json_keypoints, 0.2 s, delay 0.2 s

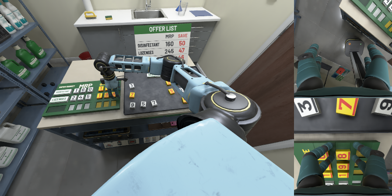R 529 -146 44, 0 0 -100, -84 55 0, 46, tips 19 -31 131, 19 31 131, -19 30 131, -19 -31 131. L 472 273 277, 0 0 -100, 0 -100 0, 112, tips 19 66 131, 19 -66 131, -19 -66 131, -19 66 131. Base. Head -40 54. Camera 110 -46 528, 44 -38 -81, -64 -77 0
{"right": {"points": [528.3, -145.5, 163.5, 556.3, -163.9, 43.7, 501.0, -127.9, 43.4], "thumb": [18.6, -31.1, 130.7], "index": [18.6, 31.1, 131.2], "middle": [-18.6, 30.5, 130.5], "ring": [-18.6, -30.6, 131.1]}, "left": {"points": [472.5, 273.1, 397.0, 472.3, 207.1, 277.0, 472.2, 338.8, 276.9], "thumb": [18.6, 66.1, 131.0], "index": [18.6, -66.1, 131.0], "middle": [-18.6, -66.1, 131.0], "ring": [-18.6, 66.1, 131.0]}, "base": [0.0, 0.0, 0.000], "head": [-0.698, 0.948]}

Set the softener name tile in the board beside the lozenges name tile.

{"right": {"points": [518.0, -182.7, 190.8, 546.2, -201.3, 71.0, 490.4, -164.9, 70.7], "thumb": [18.6, -31.3, 130.8], "index": [18.6, 31.7, 131.2], "middle": [-18.6, 30.3, 130.6], "ring": [-18.6, -31.2, 131.1]}, "left": {"points": [472.5, 273.2, 396.9, 472.3, 207.3, 276.9, 472.2, 339.0, 276.9]}, "base": [0.0, 0.1, 0.000]}
